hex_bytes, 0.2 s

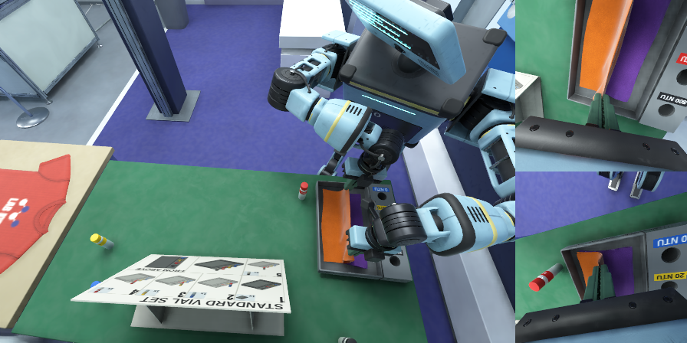R 269 678 385, -17 99 2, 98 17 -12, 2. L 236 676 176, -18 98 1, 98 18 -12, 2. Base. Camera 760, -4 83 55, 100 4 0

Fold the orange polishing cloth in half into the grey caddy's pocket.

7FF8FC8BA8C37F87FFFC27FA9048C18BC7F9801FFF800800800
